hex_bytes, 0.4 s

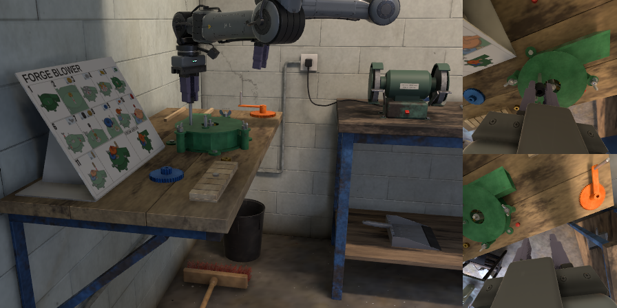R 93 146 1521, -11 99 5, 39 0 92, 40. L -124 223 1329, 0 100 1, 67 -1 74, 20. Base. Camera 1217, 0 29 96, 100 0 0

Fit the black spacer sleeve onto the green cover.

80080080080080080092C8018028488067FB7FBFFB800800800
